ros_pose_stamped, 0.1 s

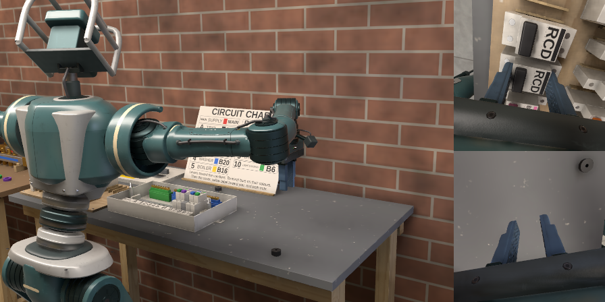R 381 -427 144, 0 0 -100, -100 0 0, 30. L 303 445 63, 0 0 -100, 100 -1 0, 44. Base. Camera -846 -1101 569, 79 57 -23, 57 -82 -3
right_pose: {position: {x: 0.3814, y: -0.4267, z: 0.1444}, orientation: {x: 0.706, y: -0.708, z: 0.000, w: 0.001}}
right_gripper: {position: 0.0299}
left_pose: {position: {x: 0.3027, y: 0.4447, z: 0.0627}, orientation: {x: -0.711, y: -0.703, z: 0.000, w: 0.002}}
left_gripper: {position: 0.0445}
base: {forward: 0.0000, left: 0.0000, turn_left: 0.000}

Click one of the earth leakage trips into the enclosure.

right_pose: {position: {x: 0.3815, y: -0.4265, z: 0.1444}, orientation: {x: 0.706, y: -0.708, z: 0.000, w: 0.001}}
left_pose: {position: {x: 0.3027, y: 0.4447, z: 0.0797}, orientation: {x: -0.711, y: -0.703, z: 0.001, w: 0.003}}
left_gripper: {position: 0.0351}
